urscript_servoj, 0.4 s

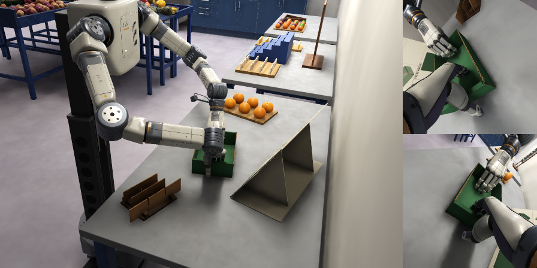R joints 40 42 -51 70 94 -73 -84, 528 -249 876, 0 0 -100, -8 100 0, 46, tips 15 16 125, 21 77 126, 4 77 125, -13 78 121, -27 80 109. L joints 50 20 -77 83 65 -51 -31, 501 -37 870, 8 6 -99, -9 99 6, 96, tips 15 12 123, 21 -106 124, 4 -105 126, -13 -107 122, -28 -104 102. Torso joints 829. Base. Camera 700 -1262 1624, -17 85 -50, 97 22 4
servoj([0.7064, 0.7275, -0.8878, 1.2304, 1.6445, -1.2789, -1.4740]) # right
rq_move(134) # right
set_thumb([0.015, 0.016, 0.125]) # right
set_index([0.021, 0.077, 0.126]) # right
set_middle([0.004, 0.077, 0.125]) # right
set_ring([-0.013, 0.078, 0.121]) # right
set_little([-0.027, 0.080, 0.109]) # right
servoj([0.8707, 0.3509, -1.3488, 1.4442, 1.1418, -0.8832, -0.5405]) # left
rq_move(0) # left
set_thumb([0.015, 0.012, 0.123]) # left
set_index([0.021, -0.106, 0.124]) # left
set_middle([0.004, -0.105, 0.126]) # left
set_ring([-0.013, -0.107, 0.122]) # left
set_little([-0.028, -0.104, 0.102]) # left
set_torso([0.829])
set_base([0.000, 0.000, 0.0000])

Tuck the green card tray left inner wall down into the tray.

servoj([0.7233, 0.7595, -0.8748, 1.2954, 1.6512, -1.3067, -1.4222]) # right
set_thumb([0.015, 0.017, 0.125]) # right
set_middle([0.004, 0.076, 0.125]) # right
servoj([0.9068, 0.3658, -1.3386, 1.5043, 1.1392, -0.9469, -0.4872]) # left
set_middle([0.004, -0.104, 0.126]) # left
set_little([-0.028, -0.105, 0.102]) # left
set_base([0.000, 0.000, 0.0002])
